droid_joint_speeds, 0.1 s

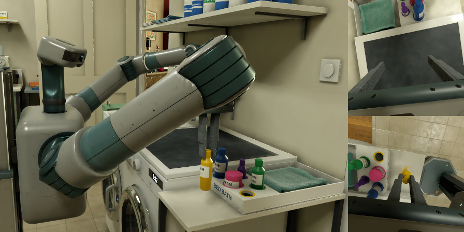R joints 140 44 -111 117 -53 89 -24, 454 -216 178, 0 0 -100, -100 -1 0, 21. L joints 123 33 -99 88 120 -82 -36, 639 119 217, 14 -29 -94, -99 -1 -15, 128. Torso joints 457. Base. Camera 23 -977 452, 38 90 -19, 92 -39 3

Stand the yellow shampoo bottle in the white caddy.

[-0.24, -0.09, -0.04, -0.54, -0.20, 0.11, -0.40, 0.88, 0.00, 0.01, 0.00, 0.03, -0.01, 0.01, 0.01, 0.00, 0.008, 0.000, 0.000, 0.00]
